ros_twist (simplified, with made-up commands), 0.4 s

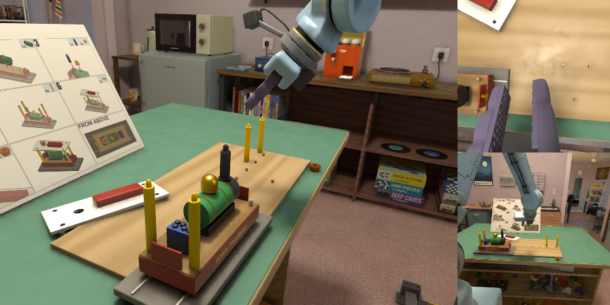R 529 -165 180, 61 14 -78, 22 -98 -1, 22. Camera 326 352 295, 40 -84 -36, -89 -45 4

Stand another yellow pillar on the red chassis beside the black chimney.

twist: {linear: {x: 0.060, y: -0.219, z: -0.050}, angular: {x: -0.01, y: -0.01, z: -0.60}}
gripper: {position: 0.022}
